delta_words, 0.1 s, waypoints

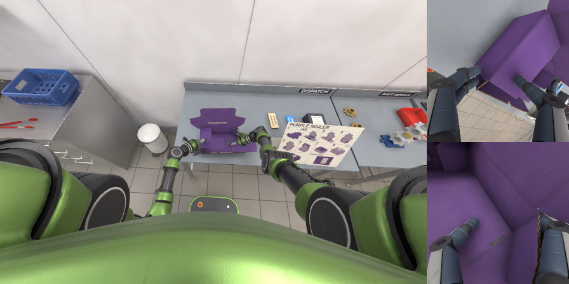R 120 913 506, -66 51 55, 44 -33 84, 71, tips 0 -42 146, 12 46 147, -12 45 147. L -78 852 386, 33 88 35, 64 -48 60, 59, tips 0 37 145, 12 -37 146, -12 -41 147. Base. Camera 944, 0 90 44, 100 0 0

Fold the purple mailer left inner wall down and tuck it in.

R left 1 down 7 away 1 ccw 1 tipright 1 open 7t500493500i500500500m500501500 L left 5 down 5 near 5 tipaway 2 ccw 3 tipright 2 open 17t500514501i500490500m500493500 B500500500
